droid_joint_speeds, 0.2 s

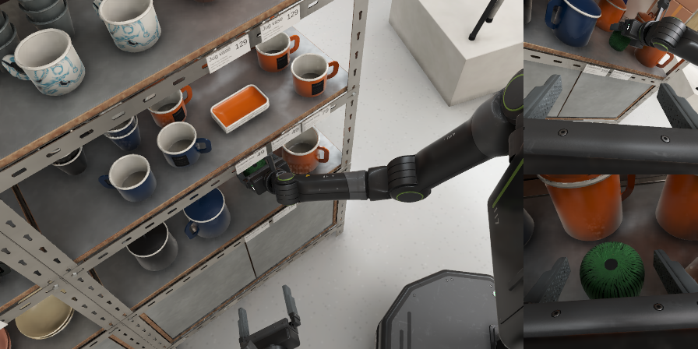R joints 26 4 54 -52 -51 -103, 662 -363 66, 58 -62 -53, -73 -69 0, 96. L joints 15 4 77 77 -68 123, 557 52 154, 33 -91 -27, -81 -42 42, 110. Torso joints 574. Camera 407 348 1204, 17 -51 -84, -98 -17 -10

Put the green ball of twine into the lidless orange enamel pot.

[0.02, 0.00, -0.03, 0.00, 0.00, 0.00, 0.47, 0.00, 0.00, 0.00, 0.00, 0.00, 0.00, 0.00, 0.000]
